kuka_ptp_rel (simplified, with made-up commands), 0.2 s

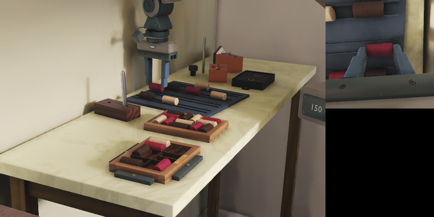R joints 35 49 -31 89 31 51 -98, 388 -473 865, 0 0 -100, 36 -93 0, 43. Torso joints 511. Base. Camera 1238 738 1248, -56 -77 -30, -81 58 2

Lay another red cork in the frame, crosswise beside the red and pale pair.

PTP_REL {A1 -2.68, A2 -1.88, A3 -1.83, A4 1.15, A5 0.09, A6 1.24, A7 5.93}
GRIP(36.7)
